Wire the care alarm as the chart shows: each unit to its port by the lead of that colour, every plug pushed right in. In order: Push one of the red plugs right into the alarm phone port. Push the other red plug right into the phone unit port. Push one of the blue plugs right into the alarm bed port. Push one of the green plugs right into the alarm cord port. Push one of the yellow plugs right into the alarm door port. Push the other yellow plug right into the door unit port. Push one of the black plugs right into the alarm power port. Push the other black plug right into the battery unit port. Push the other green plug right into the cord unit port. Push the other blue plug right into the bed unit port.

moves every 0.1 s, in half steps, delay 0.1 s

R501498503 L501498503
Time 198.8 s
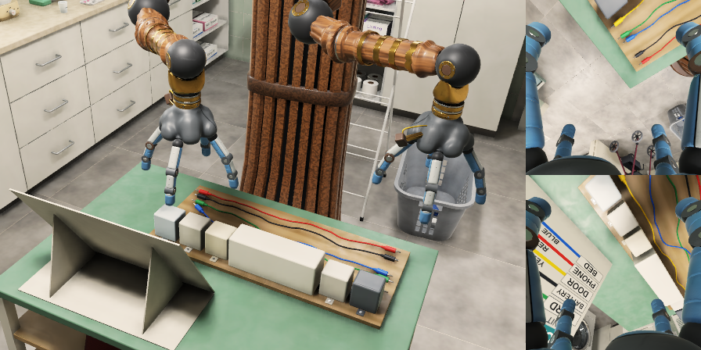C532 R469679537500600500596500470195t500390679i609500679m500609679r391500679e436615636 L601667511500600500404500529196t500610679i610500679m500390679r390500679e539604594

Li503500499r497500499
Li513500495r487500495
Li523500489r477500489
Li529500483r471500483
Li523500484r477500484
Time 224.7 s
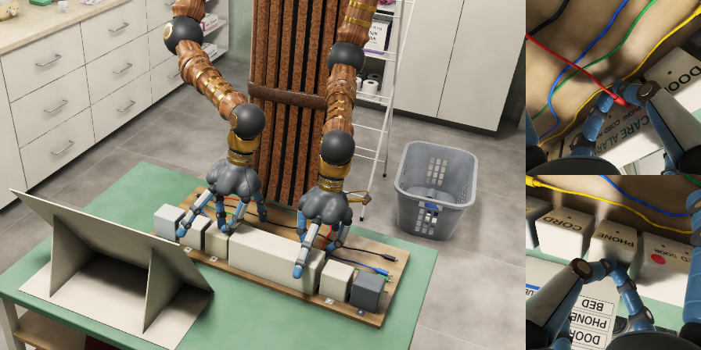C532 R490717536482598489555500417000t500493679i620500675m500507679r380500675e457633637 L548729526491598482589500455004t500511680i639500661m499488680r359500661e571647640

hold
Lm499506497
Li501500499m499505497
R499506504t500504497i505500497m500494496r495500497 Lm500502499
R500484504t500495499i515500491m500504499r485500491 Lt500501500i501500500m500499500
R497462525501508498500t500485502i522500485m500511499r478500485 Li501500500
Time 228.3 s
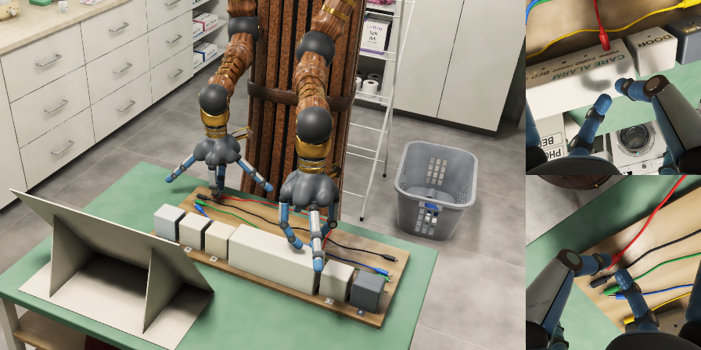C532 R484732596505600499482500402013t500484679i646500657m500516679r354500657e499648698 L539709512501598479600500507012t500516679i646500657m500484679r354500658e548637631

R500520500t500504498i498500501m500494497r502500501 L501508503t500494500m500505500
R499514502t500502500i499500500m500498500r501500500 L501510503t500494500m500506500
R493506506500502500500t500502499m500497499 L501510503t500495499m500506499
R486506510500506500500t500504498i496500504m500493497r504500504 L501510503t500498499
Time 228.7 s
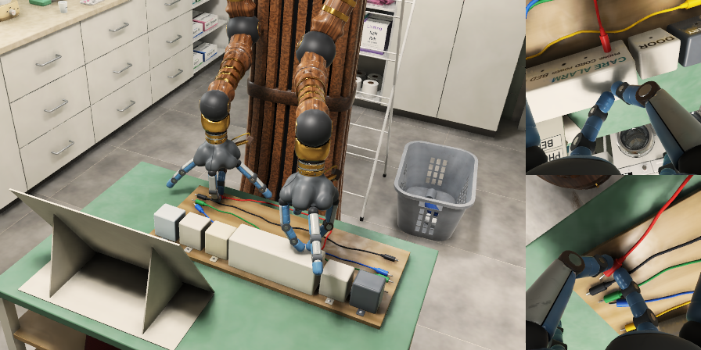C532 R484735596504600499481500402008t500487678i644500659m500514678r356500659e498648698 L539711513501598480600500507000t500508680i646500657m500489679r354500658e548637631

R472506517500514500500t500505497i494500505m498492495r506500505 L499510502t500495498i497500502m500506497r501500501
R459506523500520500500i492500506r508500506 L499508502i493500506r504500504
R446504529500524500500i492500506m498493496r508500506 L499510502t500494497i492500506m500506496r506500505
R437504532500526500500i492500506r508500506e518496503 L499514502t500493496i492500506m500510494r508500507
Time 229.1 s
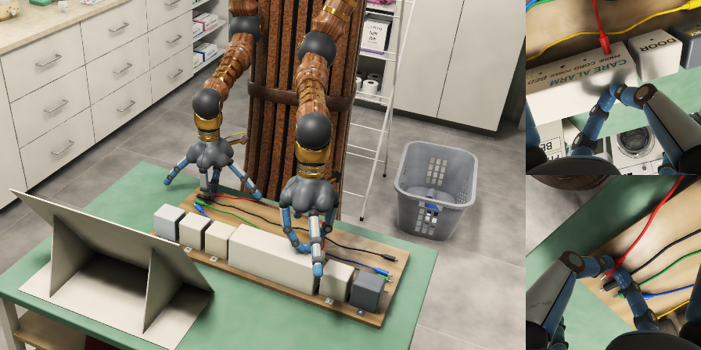C532 R477735599504600498470500405006t500487677i638500664m501513678r363500664e501647699 L539712512501598479600500507000t500506679i642500661m500491679r356500660e549637631

R441502531500522500500i492500505r508500505 L497518501500500500500i492500506r508500506
R450500526500516500500i492500505r508500505 L499520502i492500505r508500506
R461498518i492500505r508500505 L499522502500500500500i492500505r508500506
R474496514i492500505r508500505 L499524502i492500505r508500505
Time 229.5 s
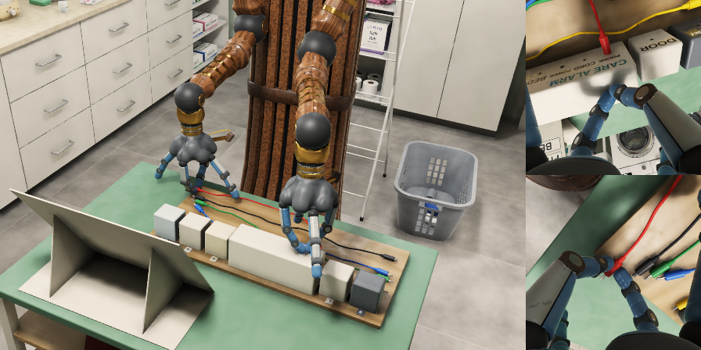C532 R466735605505600497456500410006t500487678i628500670m501513678r372500670e504647700 L539712512502598479600500507000t500506678i632500668m500491678r366500667e549637630

R487496506i491500505r509500505 Li493500504
Ri493500504r507500504 Li493500504r503500502
R500500500i495500502m500493496r505500502 Li493500504r505500503
Ri496500501r504500501
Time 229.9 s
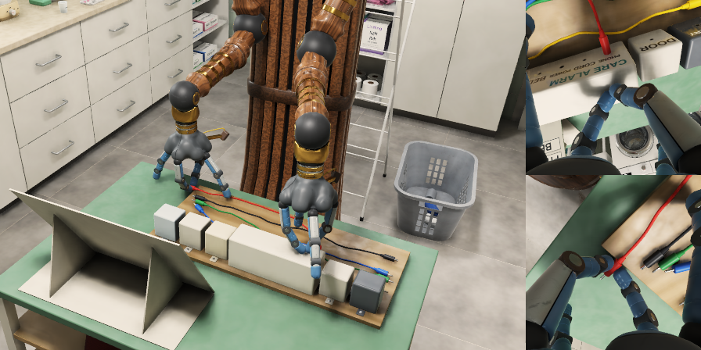C532 R463735606505600497456500410006t500487678i619500676m500513678r381500676e504647700 L539712512502598478600499507000t500506678i623500673m500491678r372500672e549637630

Rt500504498i498500500m500494497r501500500 Li494500503r503500501
R502496501501502503500t500501499i501500500m500498499r498500500 Li495500503r502500501
Rt500499500i503500499m500501500r497500499 Lr502500501
R503498499501500503500t500499500m500501500r499500500 Lr504500502
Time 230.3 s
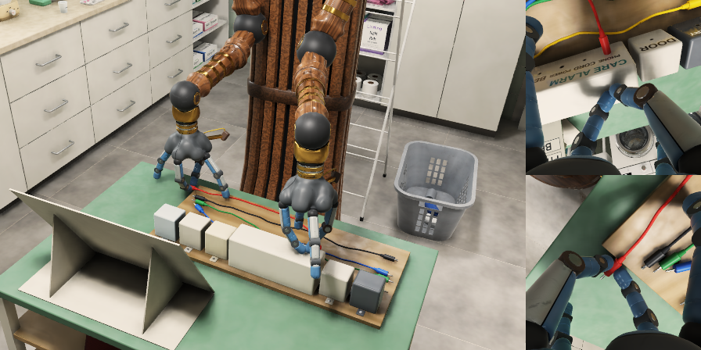C532 R463735606503600498456500410007t500486678i617500676m500514678r382500676e504647700 L539712512502598479600499507000t500506678i617500676m500491678r377500674e549637630

R501500498503500503500t500498500i501500500m500502500
R501502498502500505500t500498500m500503500
R500506500502500505500t500495500i513500493m500505500r487500492
R502508501502500505500i517500490m500504501r483500490 Lr502500501
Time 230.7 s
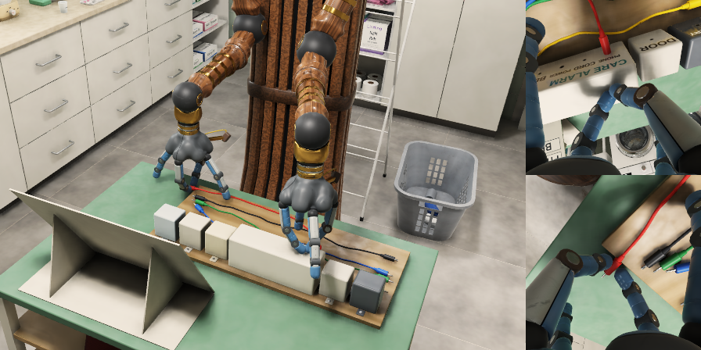C532 R463735606501600499456500410012t500484678i619500676m500516678r381500676e503647700 L539712512502598479600499507000t500506678i616500677m500491678r381500676e549637630

R502506501502500505500t500497501i516500490r484500490
R503504499i514500490m500502501r485500489
Ri511500491r489500491
Rr492500493
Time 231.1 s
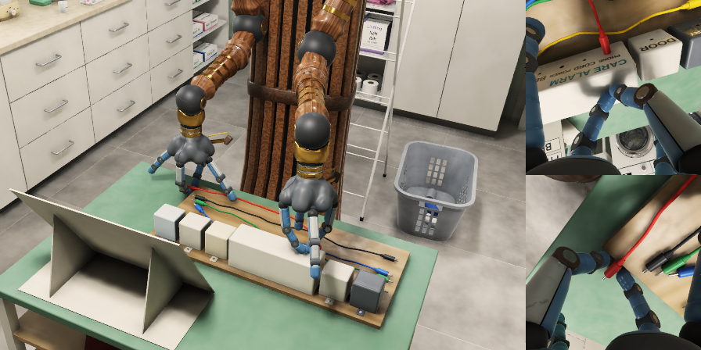C532 R463736606498600501456500410020t500480679i640500663m500520679r361500663e503647700 L539712512502598479600499507000t500506678i616500677m500491678r382500677e549637630

Rr495500496
Ri505500496
hold
Rt500503500i503500497m500498500
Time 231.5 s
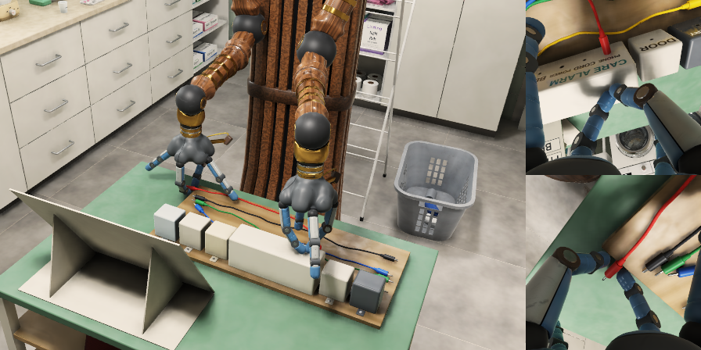C532 R463736606498600501456500410020t500480679i644500659m500520679r353500657e503647700 L539712512502598479600499507000t500506678i616500677m500491678r382500677e549637630

Rt500505500m500495500
Rt500506500
Rt500506500m500495500
Rt500506500m500494500
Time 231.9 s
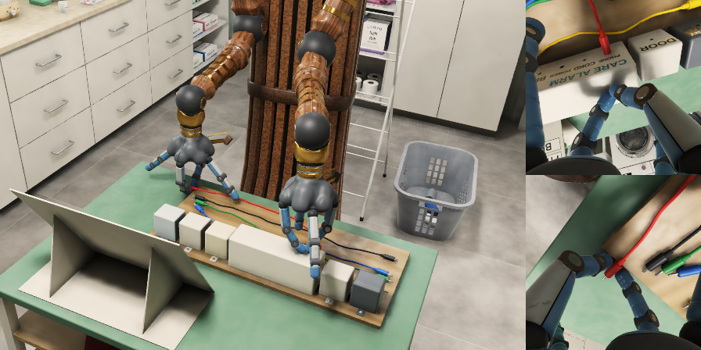C532 R463736606498600501456500410011t500485679i646500658m500516679r354500657e503647700 L539712512502598479600499507000t500506678i616500677m500491678r382500677e549637630

Rt500504497m500493496
R500500500t500514490i495500504m500477485r503500503
Rt500524482i492500506m500465472r507500506
R500498500t500528480i492500506m500462469r509500508
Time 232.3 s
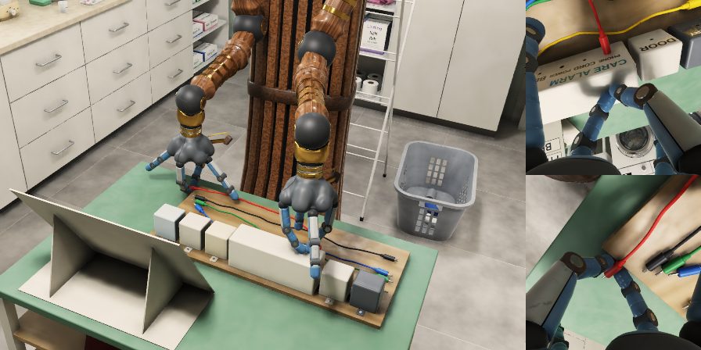C532 R463736606498600501456500410007t500487678i643500660m500514678r355500659e503647700 L539712512502598479600499507000t500506678i616500677m500491678r382500677e549637630

R500484500i492500506r508500506
R503468499501498503500i492500506m500463471r508500506
R507448494504494506500i492500505r507500505
R512432485504488508500i492500505r503500502
